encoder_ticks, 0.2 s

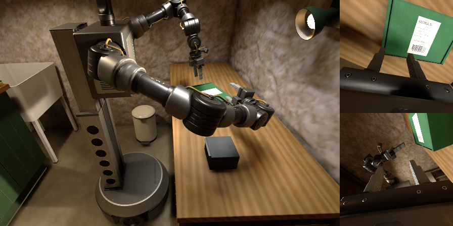R joints 74 39 -97 68 2 71 -9, 593 -143 200, -20 98 -1, -17 -5 -98, 60. L joints 113 22 -117 116 -63 1 18, 507 159 162, 19 -3 -98, 28 -96 8, 51. Torso joints 719. Base. Camera 247 -874 598, 6 82 -56, 100 -9 -2
2887,2487,944,2824,2071,2858,1941,60,3336,2299,716,3369,1326,2059,2255,51,719,0,0,2048

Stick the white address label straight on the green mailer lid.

2888,2488,943,2827,2071,2855,1941,60,3394,2437,712,3483,1323,2049,2228,60,719,0,0,2048
